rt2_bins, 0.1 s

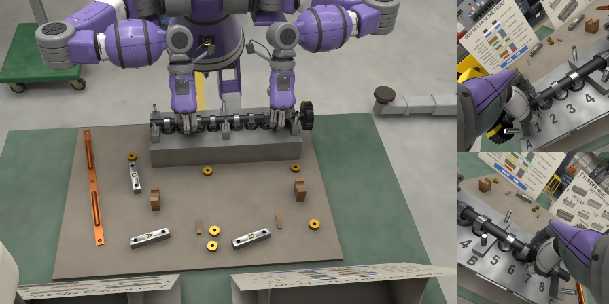R 403 -68 115, -10 0 -100, 100 0 -10, 32, tips 15 24 124, 24 71 125, 6 72 126, -10 40 65. L 406 161 114, -10 -1 -100, -99 1 10, 33, tips 15 -23 124, 23 -71 126, 6 -71 125, -10 -41 65. Base. Camera 1278 -53 1001, -65 7 -76, 9 100 1

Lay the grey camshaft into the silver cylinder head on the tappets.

0 128 128 129 128 128 128 170 128 128 128 128 128 128 128 128 128 128 128 128 128 128 128 128 128 128 165 128 130 128 128 127 128 128 127 128 128 128 129 128 128 128
